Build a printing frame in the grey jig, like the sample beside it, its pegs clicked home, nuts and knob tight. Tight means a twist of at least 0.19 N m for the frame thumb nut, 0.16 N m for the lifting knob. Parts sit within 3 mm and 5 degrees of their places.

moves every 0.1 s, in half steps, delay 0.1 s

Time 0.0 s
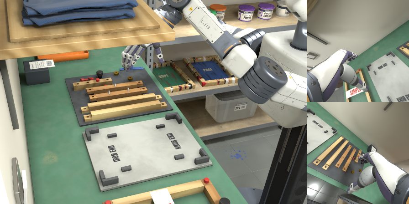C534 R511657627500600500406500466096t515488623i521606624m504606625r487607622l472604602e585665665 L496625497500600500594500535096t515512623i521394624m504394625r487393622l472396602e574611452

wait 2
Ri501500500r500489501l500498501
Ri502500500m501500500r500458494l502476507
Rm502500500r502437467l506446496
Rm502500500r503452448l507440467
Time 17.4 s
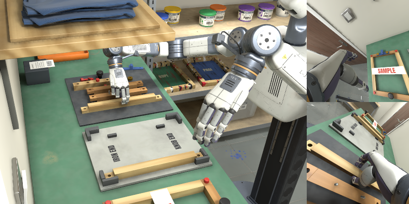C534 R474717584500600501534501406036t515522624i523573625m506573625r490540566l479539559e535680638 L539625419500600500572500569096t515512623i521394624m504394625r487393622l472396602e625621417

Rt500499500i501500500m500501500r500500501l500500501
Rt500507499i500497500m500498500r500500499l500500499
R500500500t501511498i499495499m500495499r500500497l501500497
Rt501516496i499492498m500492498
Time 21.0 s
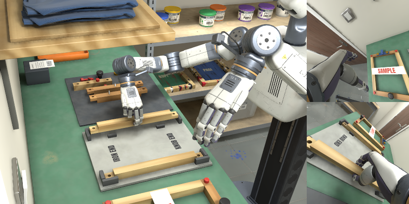C534 R490714542500600500535500406025t515528624i523568625m506568625r490542556l478542551e530689621 L539625419500600500572500569096t515512623i521394624m504394625r487393622l472396602e625621417

R500520500
R500518500
R500516500
R500514500
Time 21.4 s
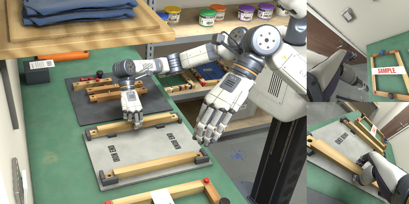C534 R490718542500600500535500406025t516528624i523568625m506568625r490542556l478542551e531691621 L539625419500600500572500569096t515512623i521394624m504394625r487393622l472396602e625621417

R500510500t501514496i500493498m499493498r500501500
R500504500t500505499i500498499m500498499
Rt500499500i500501500m500501500r500499500
Rt500497500i499503500m500503500r500499500
Rt500495500i500505500m500505500
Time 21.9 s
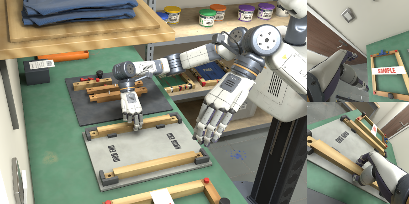C534 R490719542500600500535500406027t515527624i524569625m506569625r490542556l478542551e531691621 L539625419500600500572500569096t515512623i521394624m504394625r487393622l472396602e625621417

Rt500493500i500505500m500505500r500499504l500498503
Ri500502500m500502500l501497505
Rr500499507l500499503
Rl501498503
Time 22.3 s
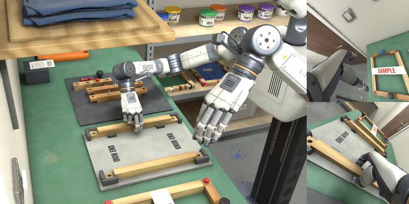C534 R490719542500600500535500406039t515521624i524574625m506575625r490541559l478540554e531691621 L539625419500600500572500569096t515512623i521394624m504394625r487393622l472396602e625621417

Rr500500504l501498503
Rr500500502l501499503
Rr500500502
hold
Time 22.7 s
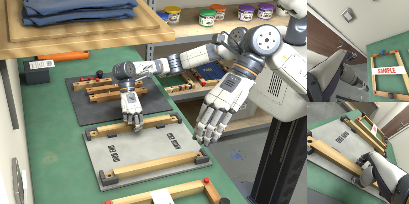C534 R490719542500600500535500406040t515519624i523574625m506574625r490540566l479538558e531691621 L539625419500600500572500569096t515512623i521394624m504394625r487393622l472396602e625621417

Rl500500501
R500484503
R499456507l500501501
R489444534t500502500i500499500m500499500
R472460576t500509499i500496499m500496499r500500498l500501499
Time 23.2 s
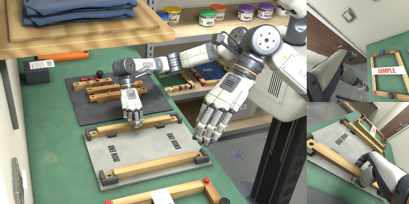C534 R490714543500600499535499406040t515520624i523574625m506574625r490540566l479539559e530690621 L539625419500600500572500569096t515512623i521394624m504394625r487393622l472396602e625621417

R461482610t500504500i500498500m500498500r499500500l501500500
R455494625t500498501i500501501m500501501r500500501l500500501
R457496623i500502501m500502501r500500501
R458496622501502499500
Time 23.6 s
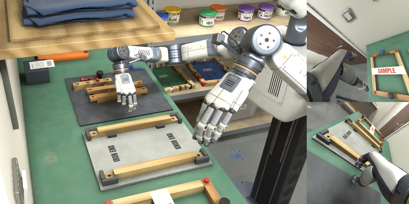C534 R481710565500600499535499406035t515522624i524573626m506573625r490540566l479539560e532684631 L539625419500600500572500569096t515512623i521394624m504394625r487393622l472396602e625621417

R457494620
R458496616e504464530
R464496602
R472498582
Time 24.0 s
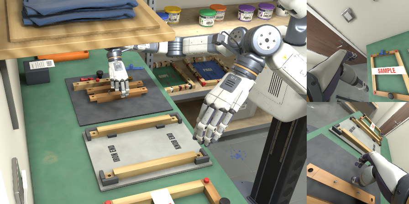C534 R473709589501600499534499406038t515521625i523573626m506573626r490540566l478539560e534678639 L539625419500600500572500569096t515512623i521394624m504394625r487393622l472396602e625621417

R482498552
R492500525
R496500507
R499500501
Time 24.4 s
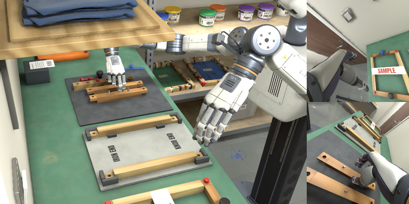C534 R469709599501600500534499406038t515521625i523573626m506573626r490540566l478539560e534674640 L539625419500600500572500569096t515512623i521394624m504394625r487393622l472396602e625621417

hold
hold
R499516501
R499532501501500501500
R499542501
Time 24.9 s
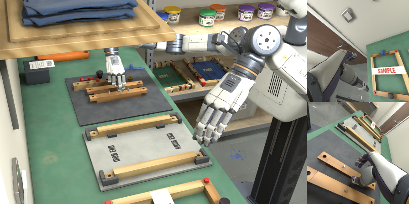C534 R469710599500600500534500406038t515521625i523573626m506573626r490540566l478539560e533675640 L539625419500600500572500569096t515512623i521394624m504394625r487393622l472396602e625621417

R500540500t500502500i500498500m500499500
R500538500t500507499i500496499m500497499r500500499l500500499
R500534500t500502500i500499500m500499500r500500499
R500522500i500499500m500499500r500500501
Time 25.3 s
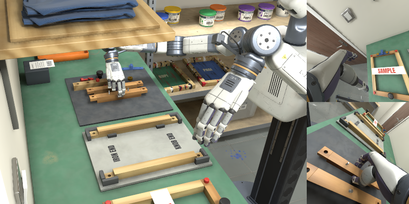C534 R469718599500600500534500406033t515523624i523571625m506572625r490540566l478539560e534677640 L539625419500600500572500569096t515512623i521394624m504394625r487393622l472396602e625621417

Rr500500501l501500500
hold
Rt500505500i500495500m500495500
hold
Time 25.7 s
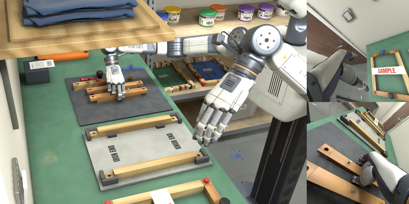C534 R469721599500600500534500406032t515523625i523570625m506571625r490540566l479539559e535678639 L539625419500600500572500569096t515512623i521394624m504394625r487393622l472396602e625621417

Rt500505500i500499500m500495500
Rt500505499i500498499m500498499
Rt501513496i499494498m500495498r500500497l500500498
Rt502521493i499489497m500491496
Rt502522493i499489497m499490496r500500497l500500497
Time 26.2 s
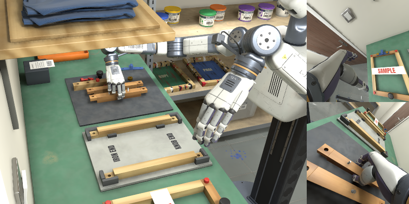C534 R469721599500600500534500406026t515527624i524568625m506568625r490540565l479540558e535678639 L539625419500600500572500569096t515512623i521394624m504394625r487393622l472396602e625621417

Ri499488497r500500497
Rm499490496r500500497l501501498
Rr500500497l501501498
Rr500500497l500501498
hold
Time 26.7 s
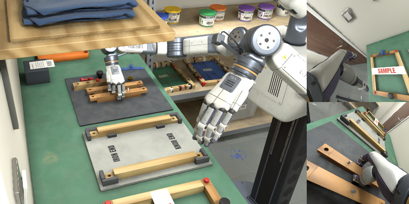C534 R469721599500600500534500406025t515528624i524567625m506567625r490540561l479540555e535678639 L539625419500600500572500569096t515512623i521394624m504394625r487393622l472396602e625621417

R500482497r500501497l500500498
R500454494
R498434473500512500500l500501498
R494432438500528500500
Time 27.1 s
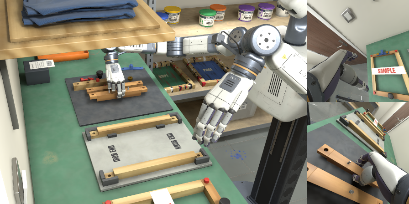C534 R469717599500600500534500406025t515528624i524567625m506567625r490541557l479541552e534677639 L539625419500600500572500569096t515512623i521394624m504394625r487393622l472396602e625621417

R491450404500542500500r499501499
R488474384499552501500
R488494376499556501500
R488500376500556500500r500502499
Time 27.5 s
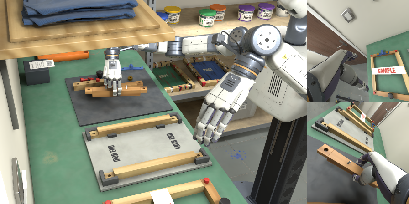C534 R467707582500600501508501400025t515528624i524567625m506567625r490542556l478542551e533678637 L539625419500600500572500569096t515512623i521394624m504394625r487393622l472396602e625621417

R490500377500556500500
R490502374499558501500
R488500373499558501500
R488500373499558501500
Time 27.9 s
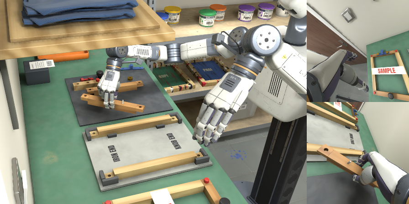C534 R465707557500600501469501405025t515528624i524567625m506567625r490543556l478542551e530683629 L539625419500600500572500569096t515512623i521394624m504394625r487393622l472396602e625621417

R488500373499558501500
R488502373500556500500
R488500373500556500500
R488500373501558501500
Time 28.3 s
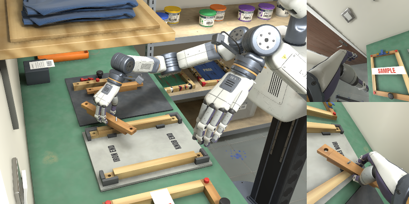C534 R463707531501600500435501424025t515528624i524567625m506567625r490543556l478542551e525687610 L539625419500600500572500569096t515512623i521394624m504394625r487393622l472396602e625621417

R488500381501556501500
R491502390501550501500
R493508414501540501500
R496520448501524501500
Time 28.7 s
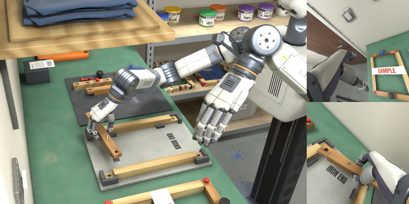C534 R461707506501600500411501454025t515528624i524567625m506567625r490543556l478542551e522687585 L539625419500600500572500569096t515512623i521394624m504394625r487393622l472396602e625621417

R497524477500512500500
R499516493
R499506499499502501500
hold
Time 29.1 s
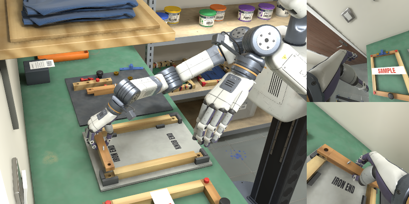C534 R460710499501600500406501465025t515528624i524567625m506567625r490543556l478542551e523687576 L539625419500600500572500569096t515512623i521394624m504394625r487393622l472396602e625621417

hold
hold
hold
hold
hold
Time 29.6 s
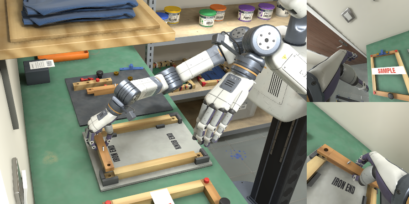C534 R460711499500600500406500466025t515528624i524567625m506567625r490543556l478542551e523687576 L539625419500600500572500569096t515512623i521394624m504394625r487393622l472396602e625621417

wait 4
R501502499
R504502499499500499500
R506504497497500497500
R504504496
R503508497499500499500
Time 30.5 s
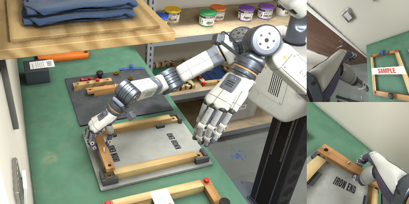C534 R461711498501600499406501466025t515528624i524567625m506567625r490543556l478542551e523687577 L539625419500600500572500569096t515512623i521394624m504394625r487393622l472396602e625621417

R501510499
R500514500
R500514500
R500512500
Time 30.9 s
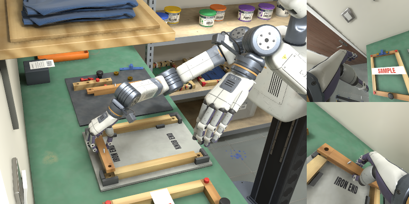C534 R461714498501600498406501466025t515528624i524567625m506567625r490543556l478542551e524688576 L539625419500600500572500569096t515512623i521394624m504394625r487393622l472396602e625621417

R497510500
R496510499497500500500
R494510500496500499500
R494512503496500499500
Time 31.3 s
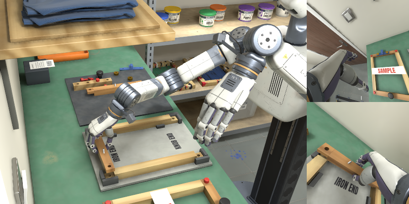C534 R461715498501600497406500466025t515528624i524567625m506567625r490543556l478542551e524689576 L540625419500600500572500569096t515512623i521394624m504394625r487393622l472396602e625621417

R496504504496500499500
R497502506
R497504508500500500500
R499508504504500501500
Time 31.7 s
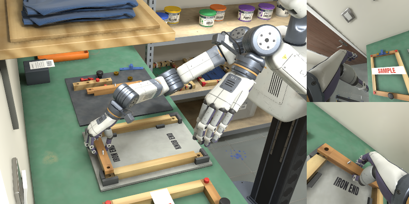C534 R460716499503600495406501466025t516527624i524567625m506567625r490543556l478542551e525690578 L540625419500600500572500569096t515512623i521394624m504394625r487393622l472396602e625621417

R500512500
R501516499506500503500
R501520499
R501510499504500501500
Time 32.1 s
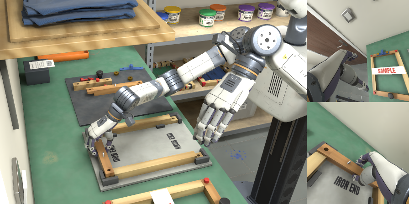C534 R460719499501600498406500465025t516527624i524567625m506567625r490543556l478542551e525690578 L539625419500600500572500569096t515512623i521394624m504394625r487393622l472396602e625621417

R504504499t501521493m500491497
hold
hold
R500502500
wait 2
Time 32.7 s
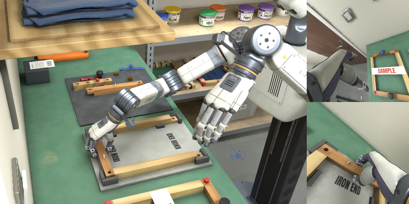C534 R461720499501600499406500465025t515527624i524567625m506567625r490543556l478542551e525691577 L539625419500600500572500569096t515512623i521394624m504394625r487393622l472396602e625621417

Rt500511498i499494499m500495499
Rt500499500i500499500m500499500
Rt500498500i500502500m500502500
Rt500496500i500504500m500504500
Rt500494500i500507500m500507500r500499502l500499501
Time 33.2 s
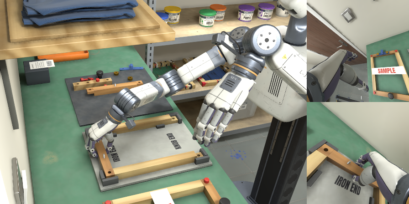C534 R460720499501600499406500465028t515525624i524568626m506568625r490543556l478542551e525691577 L539625419500600500572500569096t515512623i521394624m504394625r487393622l472396602e625621417

Ri500505500r500496503l500500503
Rm500502500r500499505l500499504
Rr500499503l501497504
Rr500501505l501498505
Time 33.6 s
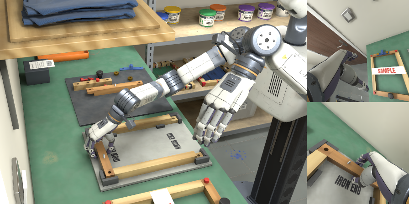C534 R461720499501600499406500465040t515520624i524574626m506575625r490541559l478541554e525691577 L539625419500600500572500569096t515512623i521394624m504394625r487393622l472396602e625621417

hold
Rr500501503
Rr500500502l500500501
hold
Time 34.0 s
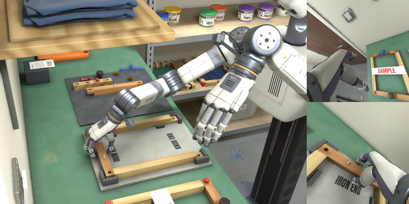C534 R461720499501600499406500465040t515519624i524574626m506574625r490541564l479539559e525691577 L539625419500600500572500569096t515512623i521394624m504394625r487393622l472396602e625621417

R500496500r500499501
R501468501r500499501e490484504
R500438508500498500500t500502500i500499500
R502420538500486500500t500501500
R503428571500472500500
